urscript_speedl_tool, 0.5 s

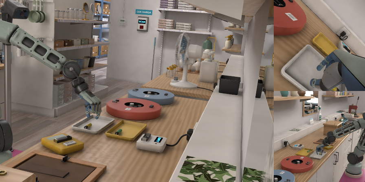R -161 426 1366, 0 100 1, 95 0 -32, 13, tips 12 21 104, 13 58 105, 6 36 63, -8 34 56, -18 33 50. Camera 1321, 2 21 98, 100 -8 0

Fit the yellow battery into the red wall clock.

speedl(in_tool([-0.156, 0.030, -0.052, 0.00, -0.01, -0.02]), a=5)
rq_move(206)
set_thumb([0.000, 0.000, 0.000])
set_index([0.000, -0.002, 0.000])
set_middle([0.000, 0.000, 0.000])
set_ring([0.000, 0.000, 0.000])
set_little([0.000, 0.000, 0.000])
